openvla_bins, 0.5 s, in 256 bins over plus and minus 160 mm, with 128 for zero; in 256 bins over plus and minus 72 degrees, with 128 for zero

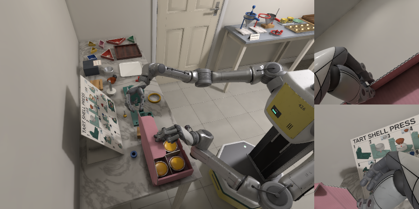R -105 20 892, 17 97 -18, -98 14 -17, 24, tips 15 31 134, 26 71 136, 7 71 135, -11 43 71. L 6 144 725, -95 31 -10, 13 64 75, 2, tips 17 -42 134, 27 -60 137, 7 -60 136, -11 -46 61. Base. Camera 1680, 3 -69 -73

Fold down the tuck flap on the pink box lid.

128 128 128 128 128 128 60 128 128 128 128 128 128 128 128 128 128 128 128 144 105 111 138 152 106 44 127 136 128 128 118 128 128 120 128 128 128 131 128 128 128
